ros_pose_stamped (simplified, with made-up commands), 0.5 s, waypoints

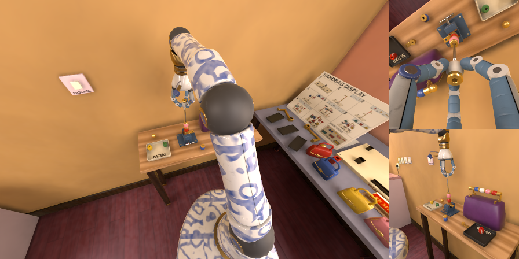R 528 189 270, 1 0 -100, 68 73 1, 21, tips 0 -17 146, 16 9 146, -17 10 146. Camera 18 150 675, 66 -1 -76, -1 -100 0
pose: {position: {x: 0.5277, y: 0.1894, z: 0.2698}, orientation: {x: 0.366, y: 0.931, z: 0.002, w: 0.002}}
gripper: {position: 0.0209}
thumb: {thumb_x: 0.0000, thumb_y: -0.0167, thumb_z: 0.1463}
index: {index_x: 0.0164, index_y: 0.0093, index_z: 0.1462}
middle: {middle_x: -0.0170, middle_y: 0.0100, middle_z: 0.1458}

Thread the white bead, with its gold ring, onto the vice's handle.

pose: {position: {x: 0.5281, y: 0.1898, z: 0.2587}, orientation: {x: 0.366, y: 0.931, z: 0.001, w: 0.002}}
gripper: {position: 0.0060}
thumb: {thumb_x: 0.0000, thumb_y: -0.0040, thumb_z: 0.1404}
index: {index_x: 0.0011, index_y: 0.0004, index_z: 0.1379}
middle: {middle_x: -0.0023, middle_y: 0.0016, middle_z: 0.1378}
